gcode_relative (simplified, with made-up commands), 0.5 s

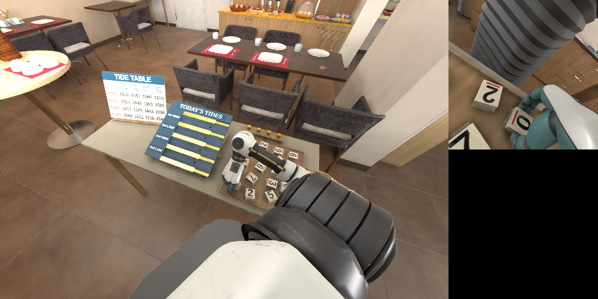R 267 -302 20, 0 0 -100, -43 90 0, 38, tips 15 18 124, 24 72 125, 6 72 125, -10 40 66, -22 39 60. Base. Head -40 50. Camera 63 -54 674, 47 -41 -78, -64 -77 2

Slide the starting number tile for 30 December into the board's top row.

G91 G1 X-0.2 Y-0.6 Z1.5 A0.0 B0.0 C0.0 S19.8
M100 (thumb) 2.0 21.7 -5.4
M100 (index) -0.8 -11.7 -2.9
M100 (middle) 0.0 -10.8 -3.8
M100 (ring) 0.1 -0.3 -4.7
M100 (little) 1.1 1.1 -4.1
